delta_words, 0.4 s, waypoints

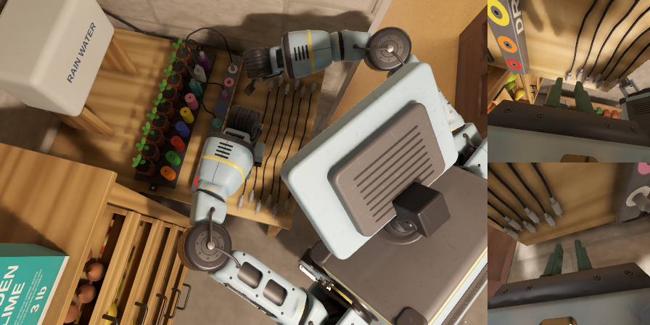R 40 937 579, 21 84 50, -93 1 37, 24. L -54 935 223, -8 91 -40, 98 -1 -20, 24. Base. Camera 1030, -5 96 26, 100 5 0

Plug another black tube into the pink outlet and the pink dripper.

R down 8 away 1 tipaway 2 ccw 1 L left 1 down 7 near 1 tipnear 1 cw 1 tipleft 1 B500500500
